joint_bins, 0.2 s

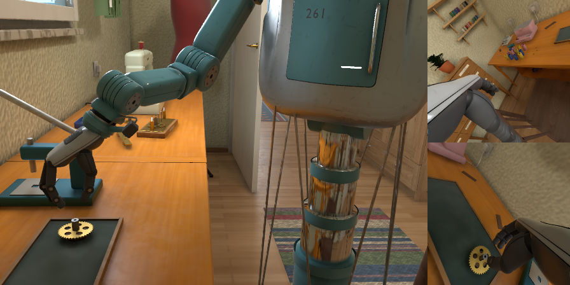R joints 29 15 -16 69 -6 -64 47, 563 -322 92, -1 0 -100, 85 -53 -1, 27, tips 15 26 124, 24 67 125, 7 68 125. L joints 7 39 -4 132 24 -94 36, 407 319 269, 0 0 -100, -98 -20 0, 96, tips 15 12 123, 21 -106 124, 4 -106 125. Torso joints 422. Base. Camera 958 284 413, -78 -55 -29, -58 81 2

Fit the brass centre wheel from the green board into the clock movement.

129 126 127 117 125 138 131 71 128 128 128 128 128 128 128 128 128 128 128 128 128 128 128 128 255 128 128 128 128 128 128 128 128 128 128 128 128 128
